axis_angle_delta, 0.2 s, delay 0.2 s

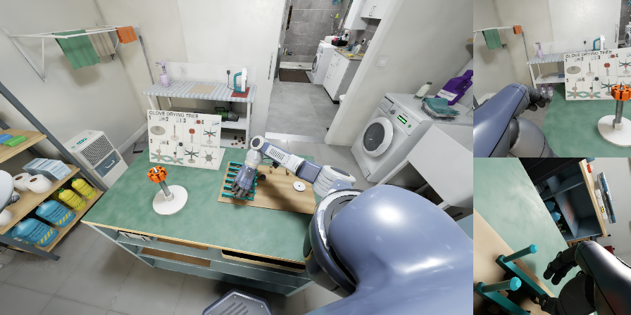R 462 -258 919, 25 35 -90, -77 64 4, 21, tips 15 29 124, 23 65 125, 6 65 125, -10 40 66, -22 39 60. L 516 349 1169, 15 -58 -80, -92 21 -32, 96, tips 15 12 123, 21 -106 124, 4 -106 125, -13 -107 122, -28 -104 102. Base. Camera 106 -42 1532, 63 -36 -69, -50 -87 0

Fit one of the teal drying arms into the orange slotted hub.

right position: -0.1 -0.2 -0.9; rotation: -0.51 0.28 0.81 0.7; gripper: 2.1; thumb: 0.0 0.0 0.0; index: 0.0 0.0 0.0; middle: 0.0 0.0 0.0; ring: 0.0 -0.1 0.0; little: 0.0 0.0 0.0
left position: 0.0 0.0 0.0
base: 0.0 0.0 0.0
